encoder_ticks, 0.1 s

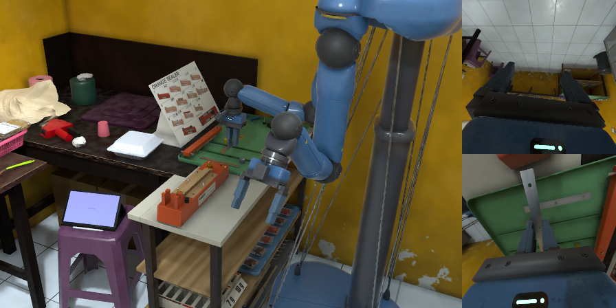R joints -4 5 104 0 -110 108, 461 -189 105, 0 0 -100, 97 -24 0, 18. L joints 66 -7 145 0 -104 0, 227 544 278, 23 52 -82, -91 41 0, 94. Torso joints 701. Base. Camera 43 1523 932, 21 -87 -45, -97 -25 2
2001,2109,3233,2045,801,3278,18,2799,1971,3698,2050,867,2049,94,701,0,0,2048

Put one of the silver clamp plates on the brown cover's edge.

1923,2154,3192,2049,795,3352,12,2799,1971,3697,2050,867,2049,94,701,0,0,2048
